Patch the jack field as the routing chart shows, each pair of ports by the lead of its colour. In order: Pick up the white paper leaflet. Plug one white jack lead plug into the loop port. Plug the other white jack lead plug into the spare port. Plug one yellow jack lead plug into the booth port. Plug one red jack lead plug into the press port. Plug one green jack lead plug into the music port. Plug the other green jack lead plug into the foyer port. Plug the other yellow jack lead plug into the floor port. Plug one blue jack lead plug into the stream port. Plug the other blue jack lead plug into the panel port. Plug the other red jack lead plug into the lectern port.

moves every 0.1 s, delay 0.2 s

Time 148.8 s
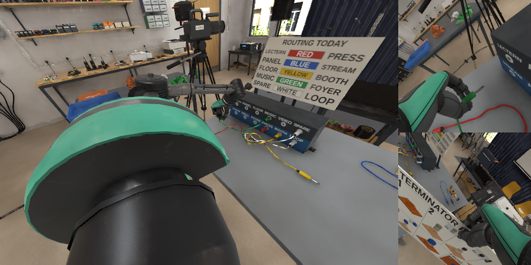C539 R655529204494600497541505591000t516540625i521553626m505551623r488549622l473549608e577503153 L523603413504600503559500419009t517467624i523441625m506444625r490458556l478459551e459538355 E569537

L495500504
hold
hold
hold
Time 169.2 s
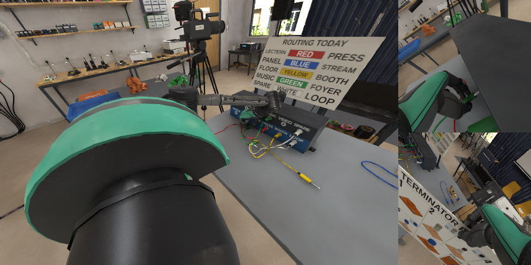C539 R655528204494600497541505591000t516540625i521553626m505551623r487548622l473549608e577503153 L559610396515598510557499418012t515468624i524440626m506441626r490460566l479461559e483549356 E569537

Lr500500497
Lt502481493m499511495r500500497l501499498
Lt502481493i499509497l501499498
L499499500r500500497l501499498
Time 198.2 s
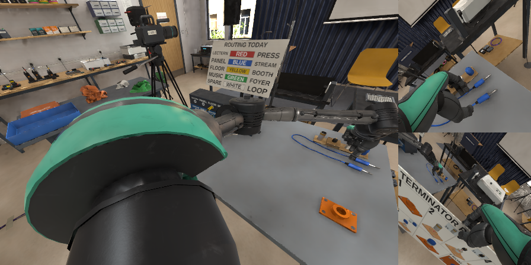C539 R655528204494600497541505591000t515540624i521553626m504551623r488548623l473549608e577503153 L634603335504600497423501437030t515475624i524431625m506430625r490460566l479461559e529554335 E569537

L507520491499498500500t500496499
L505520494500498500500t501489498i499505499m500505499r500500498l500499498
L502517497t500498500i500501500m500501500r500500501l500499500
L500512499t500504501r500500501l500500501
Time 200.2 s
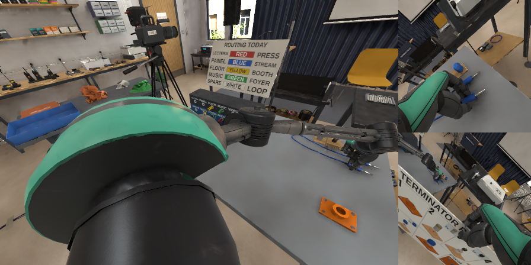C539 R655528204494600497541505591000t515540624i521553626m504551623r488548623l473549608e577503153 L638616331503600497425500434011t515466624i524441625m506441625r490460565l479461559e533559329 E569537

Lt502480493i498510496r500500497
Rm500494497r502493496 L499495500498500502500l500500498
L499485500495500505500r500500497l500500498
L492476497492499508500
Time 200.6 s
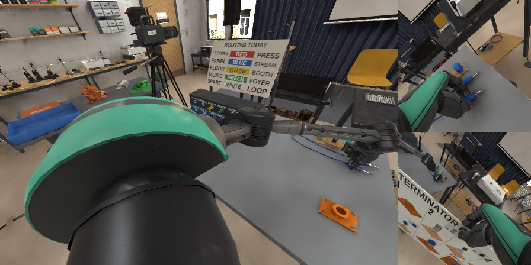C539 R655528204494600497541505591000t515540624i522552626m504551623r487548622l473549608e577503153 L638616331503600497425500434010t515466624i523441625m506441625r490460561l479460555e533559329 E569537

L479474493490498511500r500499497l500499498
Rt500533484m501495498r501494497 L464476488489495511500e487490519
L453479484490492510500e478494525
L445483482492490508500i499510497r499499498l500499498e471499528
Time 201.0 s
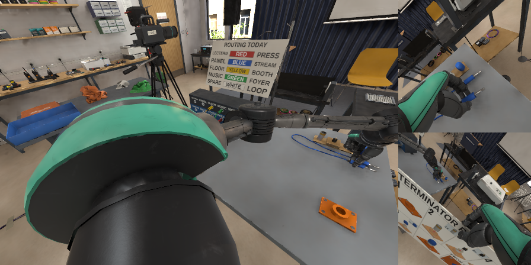C539 R655529204493600497541505591000t515540625i522552626m503551623r488548622l473549608e577503153 L632607329492599485427484433010t515466624i523441625m506441625r490459558l479460553e531555332 E569537

L442486480495488505500e467502527
L441488480497487503500e465501525
L441488480499485502500r500498499e466500522
L440489484499484502500
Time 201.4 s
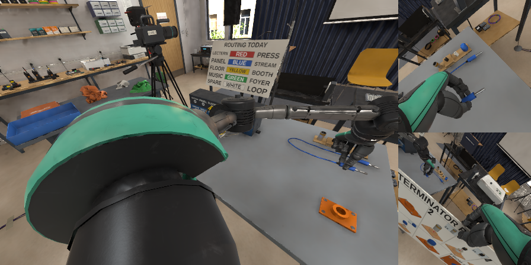C539 R655528204493600497541505591000t515540625i522552626m504551624r488549622l473549608e577503153 L611601321487596475439472425010t515465624i524441625m506441625r490458556l478459551e518555344 E569537

L440490489499483501500
L444491498499484501500
L449493506500485501500
Rt501533483m501494496 L457495512500486502500
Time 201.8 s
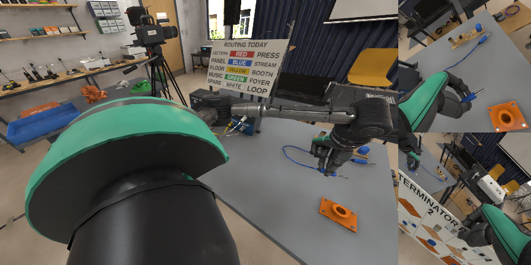C539 R655528204493600497541505591000t515540625i522552626m504551624r488549622l473549608e577503153 L587597316493596471457471414010t515466624i524441625m506441625r490457555l478458551e504555351 E569537

L465497515499488501500
L473498515499490501500
L479499514500492501500
L486499510500495501500
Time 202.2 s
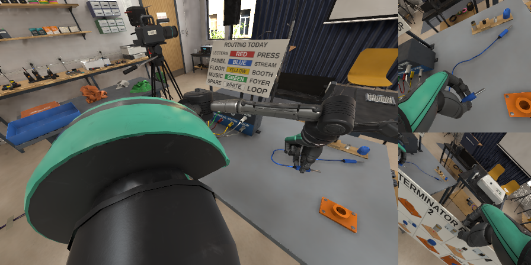C539 R655528204494600497541505591000t516540625i522552626m505551623r488549622l473549608e577503153 L572595321498595470474471408010t515466624i524441625m506441625r490457555l478458551e491552355 E569537

hold
hold
hold
B499502503
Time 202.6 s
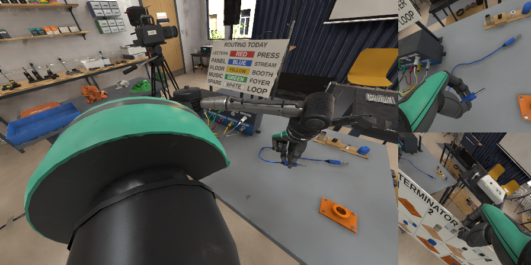C539 R655528204494600497541505591000t516540625i522552626m505551623r488549622l473549608e577503153 L567595324499595470480470407010t515466624i524441625m506441625r490457555l478458551e487551356 E569537

B497509515
B493520532
B489530548
B485538560
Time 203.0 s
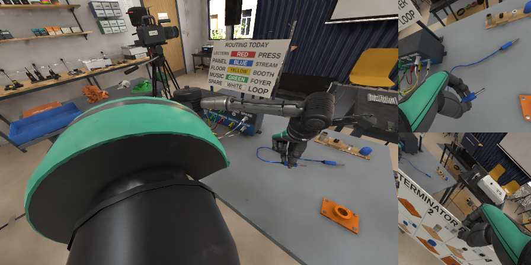C538 R655529204493600498541505591000t516540625i522552626m505551623r488549622l473549608e576503157 L567595324499595470480471407010t515466624i524441625m506441625r490457555l478458551e484551358 E569537

B483543569
B482544571
B484541567
Lt501481493i498510496 B486535558
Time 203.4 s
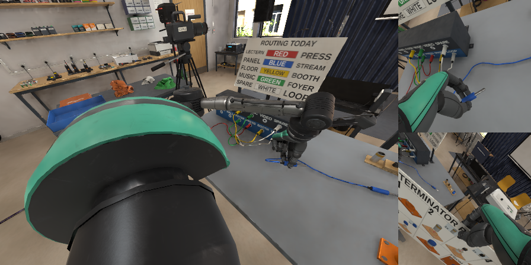C539 R655528205493600497541505591000t516540625i522552626m505551623r488549622l473549608e577503157 L567595324499595470480470407010t515466624i524441625m506441625r490457555l478458551e482551357 E569537

B490527544
B494517527
hold
hold
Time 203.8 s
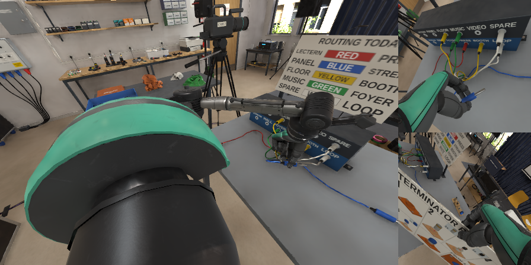C539 R655528204494600497541506591000t516540625i522552626m505551623r488549622l473549608e578503153 L567595324500595469479470407009t514466624i523442625m506441625r490457555l478458551e487551355 E569537

hold
hold
hold
hold
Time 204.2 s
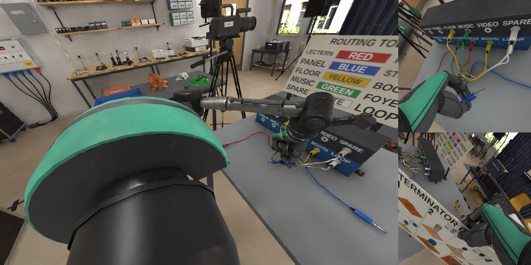C539 R655529204493600497541505591000t516540625i522552626m505551623r488549622l473549608e576503154 L567595324499595470479470407009t514466624i523442625m506441625r490457555l478458551e487551356 E569537

hold
hold
hold
hold
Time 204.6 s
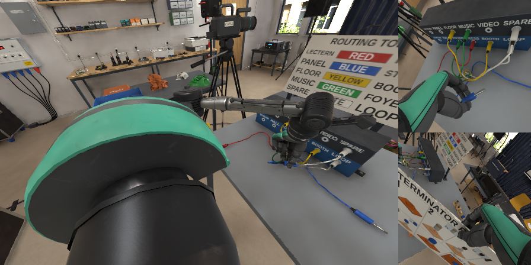C539 R655528204494600497541505591000t516540625i522552626m505551623r488549622l473549608e577503153 L567595324499595470480470407009t514466624i523442625m506441625r490457555l478458551e487551355 E569537

L498500502
L492500509500497500500
L484499517500493500500
L478499527500489500500
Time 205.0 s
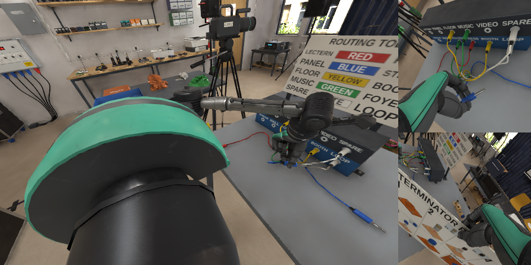C539 R655528204494600497541505591000t516540625i522552626m505551623r488549622l473549608e577503153 L567595324499595470480470407009t514466624i523442625m506441625r490457555l478458551e486551356 E569537

L474500536500486500500
L471501545500483500500t503481493m500510495
L469502552500482500500
Rt502533484 L471502556500482500500
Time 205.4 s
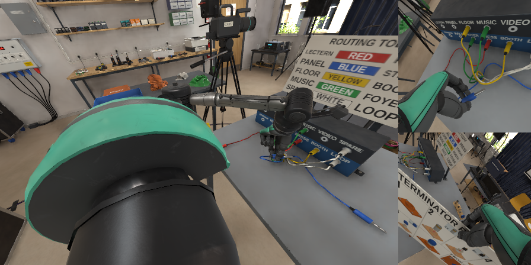C539 R655528204494600497541505591000t516540625i522552626m505551623r488549622l473549608e577503153 L558595336504595470495470405009t514466624i523442625m506441625r490457555l478458551e472545357 E569537

L474503558500482501500
L481503559501483501500
L489504560501485500500
L502505559503486501500
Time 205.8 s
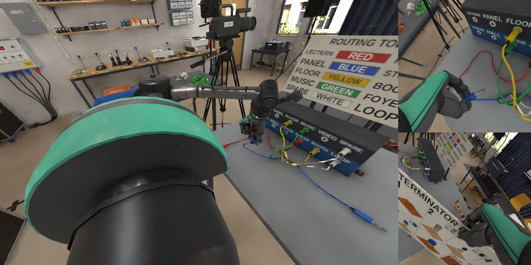C539 R655528204494600497541505591000t516540625i522552626m505551623r488549622l473549608e577503153 L548596359511595471520470407009t514466624i523442625m507441625r490457555l478458551e461538355 E569537

L512507556506488502500
L520509548510490504500
L522510540512492505500e537519503
L522512530513494506500
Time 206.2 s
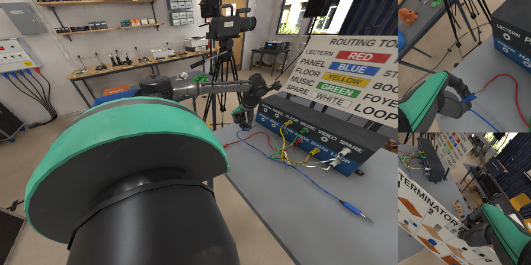C539 R655528204494600497541505591000t516540625i522552626m505551623r488549622l473549608e577503153 L549599383514597478537474411009t515466624i523442625m507441625r490457555l478458551e469544356 E569537

L518514522514496506500
L513517512512497505500
L509516505510499504500
L505510501506500502500
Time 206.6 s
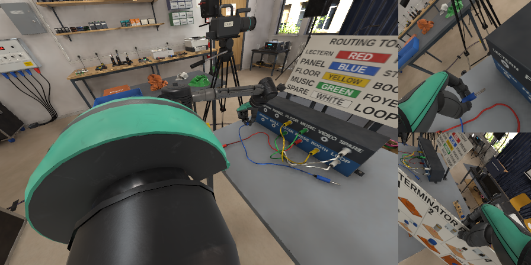C539 R655528204494600497541505591000t516540625i522552626m505551623r488549622l473549608e577503153 L557604395507600495546492411009t515466624i523442625m507441625r490457555l478458551e481550356 E569537

hold
L500500500501500500500
L500500499
hold
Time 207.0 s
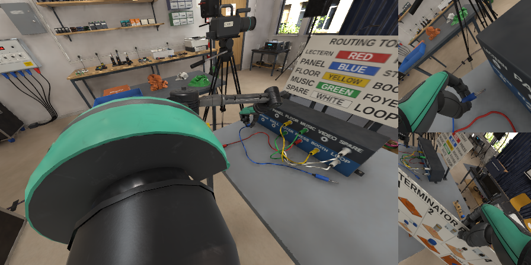C539 R655528204494600497541505591000t516540625i522552626m505551623r488549622l473549608e577503153 L558608397505600502546499411009t515466624i523442625m507441625r490457555l478458551e484552356 E569537

L503499501
L507499504500499500500
L513499506500498500500
L517500508500497500500
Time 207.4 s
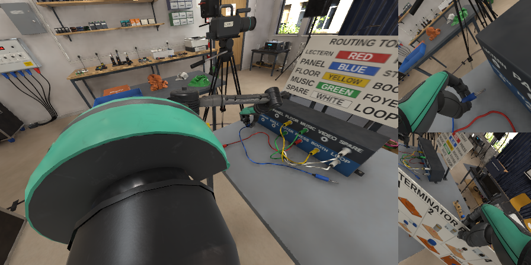C539 R655528204494600497541505591000t516540625i522552626m505551623r488549622l473549608e577503153 L559608397505600502546500411009t515466624i523442625m507441625r490457555l478458551e485552356 E569537

L518500509500497499500
L515500508
L510499506501499500500
hold
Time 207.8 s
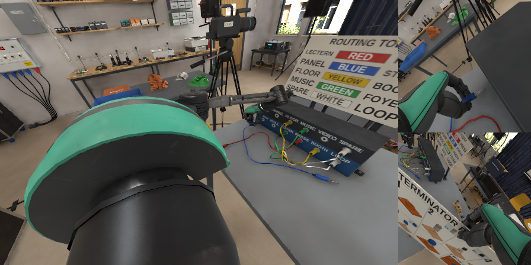C539 R655528204494600497541505591000t516540625i522552626m505551623r488549622l473549608e577503153 L566608400505600502550499413009t515466624i523442625m507441625r490457555l478458551e494554354 E569537

L501499501
L499500500
hold
hold
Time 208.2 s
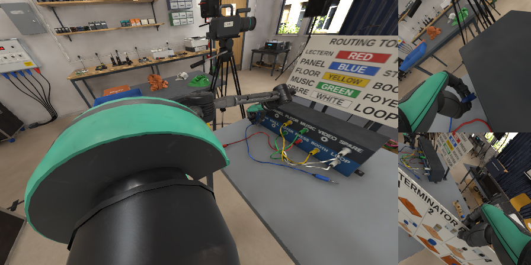C539 R655528204494600497541505591000t516540625i522552626m505551623r488549622l473549608e577503153 L568608401504600503550500414009t515466624i523442625m507441625r490457555l478458551e496554353 E569537

L501500501
L503500502
L504499502
L505499502
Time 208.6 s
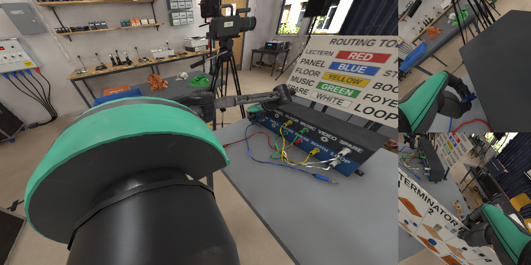C539 R655528204494600497541505591000t516540625i522552626m505551623r488549622l473549608e577503153 L568608401504600503550500414009t515466624i523442625m507441625r490457555l478458551e497554353 E569537

L504500502
L504500502
hold
hold
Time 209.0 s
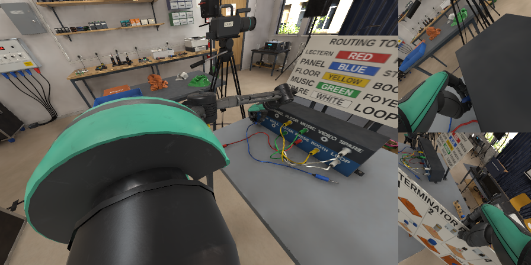C539 R655528204494600497541505591000t516540625i522552626m505551623r488549622l473549608e577503153 L570608402504600503550500413009t514466624i523442625m507441625r490457555l478458551e499555353 E569537

Lt503481494i499509497m498510495
hold
hold
L502500501
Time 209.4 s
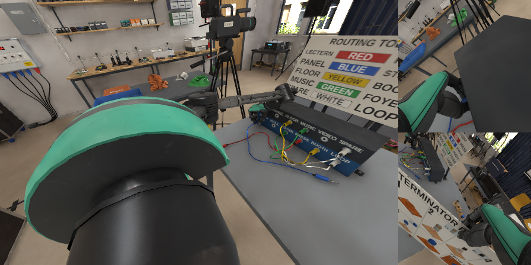C539 R655528204494600497541505591000t516540625i522552626m505551623r488549622l473549608e577503153 L570608402505600503550500413010t514466624i523442625m506441625r490457555l478458551e499555353 E569537

L504500502500499500500
L505499502
L506499503500499500500
L507499503500499499500
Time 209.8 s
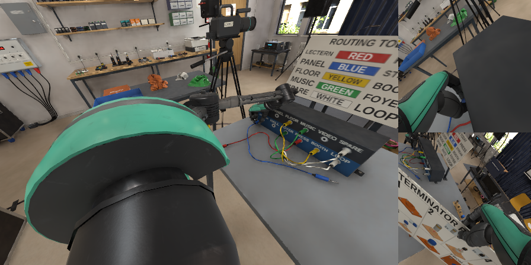C539 R655528204494600497541505591000t516540625i522552626m505551623r488549622l473549608e577503153 L571608403504600503551500414010t514466625i524442625m505441624r490457555l478458551e501555352 E569537

L508500503500499499500t505480493m500509496
hold
hold
hold
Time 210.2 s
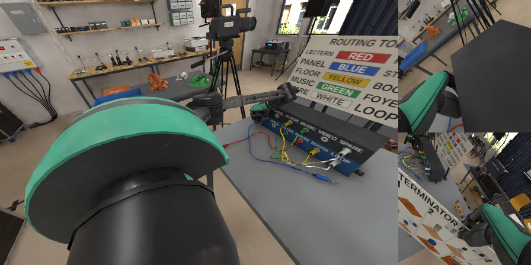C539 R655528204494600497541505591000t516540625i522552626m505551623r488549622l473549608e577503153 L573608404505600502552500415010t513466625i524442625m505441625r490457555l478458551e504555351 E569537

L500500500t503490497i499504498m500505498
L498500498t499500500i500501500m500501500
L494500496500499500500t500501500i500499500m500499500
L490500494t500502500i500499500m500499500
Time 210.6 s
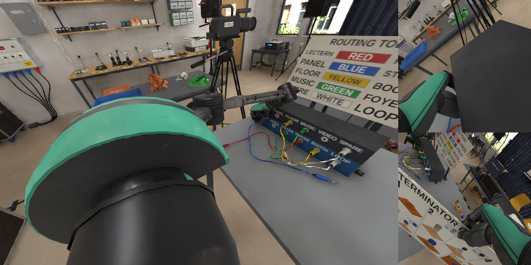C539 R655528204494600497541505591000t516540625i522552626m505551623r488549622l473549608e577503153 L573608404505600503552500415010t513467625i523442625m505441625r490457555l478458551e503555351 E569537

L485500492500498500500t500502500i500498500m500498500
L484499492500498500500t500503500i500498500m500497500
L487499494500498500500t501504500i500495500m500496500r500502504l500500502
L492499496i500496500l500501503
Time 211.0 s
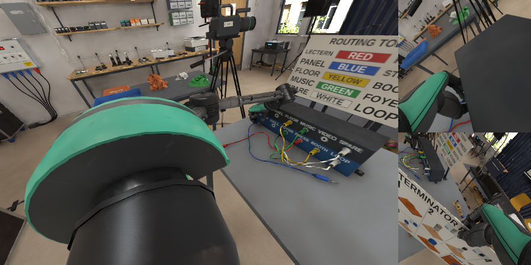C539 R655528204494600497541505591000t516540625i522552626m505551623r488549622l473549608e577503153 L569608401505600503554500416015t513469625i524439625m505439625r490457555l478458551e497555353 E569537

L496500498m501498500r500502507l501502506
Lt501500500r500500504l500501503e500495502
Lr500500504
Ll500500502
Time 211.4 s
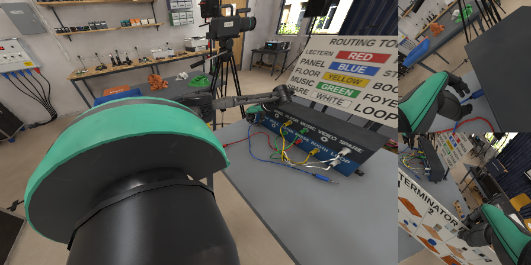C539 R655528204494600497541505591000t516540625i522552626m505551623r488549622l473549608e577503153 L566608400505600503555500416022t514472625i524435625m506435625r490459561l479460555e495554354 E569537

Lr500500502
L500500500500497500500t500494500i500505500m500505500r500501502l501501503
L500500500500491500500r500501502
L500500500500487500500t500494500i500506500m500505500
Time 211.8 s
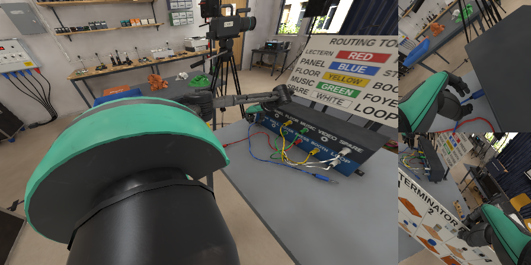C539 R655528204494600497541505591000t516540625i522552626m505551623r488549622l473549608e577503153 L566608400505600503555500416022t515472625i524435625m506435625r490459564l478460558e495554354 E569537

L500500500500486500500t500494500i500506500m500505500l500500501
L500500500500489500500t500494500i500506500m500505500
L500499500t500494500i500506500m500505500
L500499501t500494500i500506500m500505500
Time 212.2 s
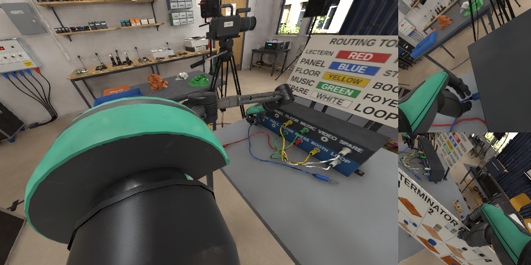C539 R655528204494600497541505591000t516540625i522552626m505551623r488549622l473549608e577503153 L566608400504600503568500427007t515464625i524443626m506442625r490460566l479461559e500555352 E569537

L502499501t500492499i500506499m500506499
L505500502i499501499m500507499
L508500502t500496499i499501499m500507499
L511500503t501493497i498505498m500504498
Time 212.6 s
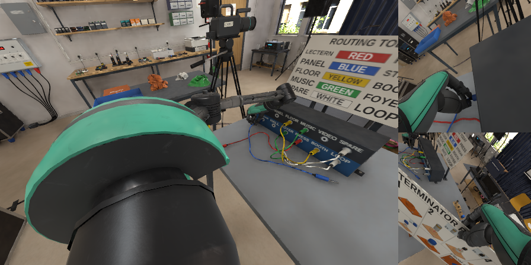C539 R655528204494600497541505591000t516540625i522552626m505551623r488549622l473549608e577503153 L566608400504600503570500429001t515462626i525447626m507445627r490460566l479461560e502555352 E569537

L512499504t502485495i498510497m499506496r500500498l500500498
L513499505t503477491i497513495m499509494r500500497l501500497
L514499506t504475490i496515495m499510494r500500497
L512500505r500500497l501499497
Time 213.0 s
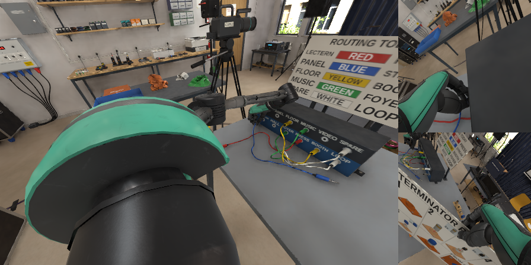C539 R655528204494600497541505591000t516540625i522552626m505551623r488549622l473549608e577503153 L569608401503600503571500429000t513460625i525445626m506447626r490460565l478461559e507555350 E569537

L509500503r500500497
Lr500500497l500500498
Lr500500497l500500498
Ll500500498
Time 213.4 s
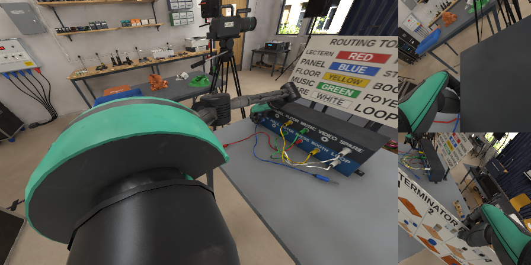C539 R655528204494600497541505591000t516540625i522552626m505551623r488548622l473549608e577503154 L571608402503600503571500429000t512460625i523446627m506448625r490460561l479460555e510555349 E569537

L506500502t505477490m499509495r500500498
L502500500t504486494i499507497m499503497r500500501l500500501
L498500499t503503499i501495499m500491500r500500502l500500503
L497500499t502515500i500491498m500484500r500499505l500501503
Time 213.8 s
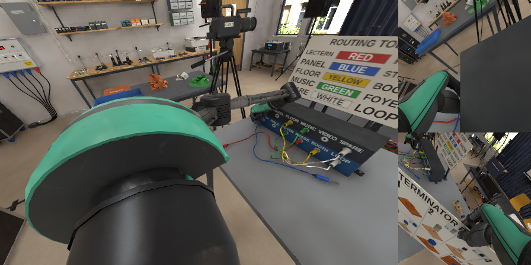C539 R655528204494600497541505591000t516540625i522552626m505551623r488549622l473549608e577503153 L571608402503600503571500429000t512460625i523446627m506448625r490460559l479460553e508555350 E569537

L497499499t502517500i500486500m500484501l500500502
Lt501514500i500488500r500500504l500500502
Lt500505500i500494500
Lm501500500r500500502l500500502
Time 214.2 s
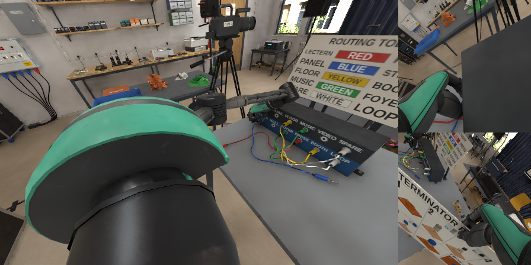C539 R655528204493600497541505591000t516540625i522552626m505551623r488549622l473549608e577503153 L569608401504600504570500429026t515473624i524434626m506432625r490459563l478461556e505555350 E569537

Lm500501500
Ll501500502
hold
L499498499t500496500i500503500m500503500
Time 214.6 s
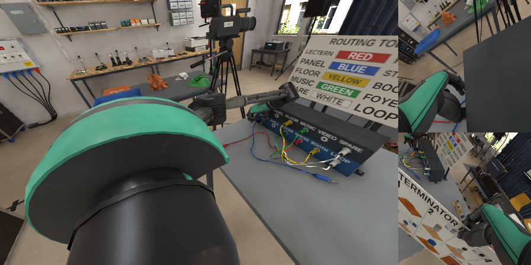C539 R655528204494600497541505591000t516540625i522552626m505551623r488549622l473549608e577503153 L569608401504600503570500429031t515476625i524431626m506431625r490460566l478461559e505555350 E569537

L496489498t500491500i500509500m500509500
L492481495500501500500t500495500i500505500m500504500
L484478486500505500500t501493498i500504499m500503499r500500499l500500499
L476482475499511500500t500498500i500503500m500503500r499500500l500501500
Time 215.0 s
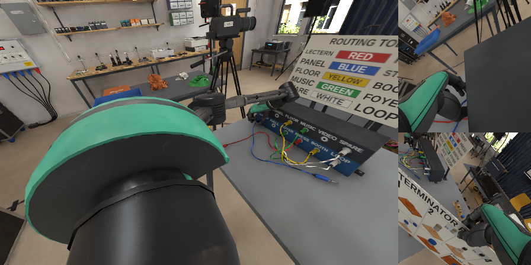C539 R655528204494600497541505591000t516540625i522552626m505551623r488549622l473549608e577503153 L568605401504600504570500429019t515471625i524436626m506436626r490460566l479461560e503554352 E569537

L468491464499518501500t500497500i500505500m500505500
L466499456499525502500
L474504448498529502500t500499500i500501500m500501500
L486505444498529502500t501492498i499504499m500504499r500500499l500499499
